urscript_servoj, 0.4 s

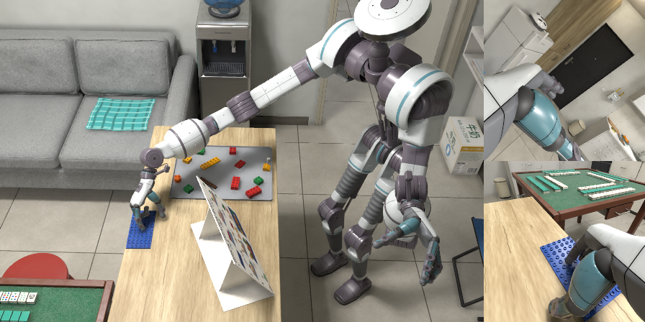R joints 64 26 -34 46 76 -52 -12, 907 -252 28, -10 47 -88, 98 20 -1, 51, tips 22 9 153, 21 107 155, 9 55 93. L joints 32 17 35 138 -11 -78 94, 542 621 524, 96 21 -16, 22 -98 0, 119, tips 21 14 152, 30 -130 154, 6 -130 154. Torso joints 518. Base. Camera 1315 1076 1616, -39 -62 -68, -85 53 0
servoj([1.1186, 0.4481, -0.5909, 0.8076, 1.3343, -0.9086, -0.2138]) # right
rq_move(146) # right
set_thumb([0.022, 0.009, 0.153]) # right
set_index([0.021, 0.107, 0.155]) # right
set_middle([0.009, 0.055, 0.093]) # right
servoj([0.5502, 0.2982, 0.6151, 2.4119, -0.1900, -1.3657, 1.6326]) # left
rq_move(0) # left
set_thumb([0.021, 0.014, 0.152]) # left
set_index([0.030, -0.130, 0.154]) # left
set_middle([0.006, -0.130, 0.154]) # left
set_torso([0.518])
set_base([0.000, 0.000, 0.0000])

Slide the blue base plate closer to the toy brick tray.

servoj([1.0961, 0.5076, -0.5613, 0.8169, 1.3816, -0.9448, -0.2690]) # right
set_index([0.021, 0.105, 0.154]) # right
servoj([0.5519, 0.2987, 0.6145, 2.4126, -0.1909, -1.3673, 1.6328]) # left
set_thumb([0.021, 0.013, 0.152]) # left
set_base([0.000, 0.000, -0.0001])
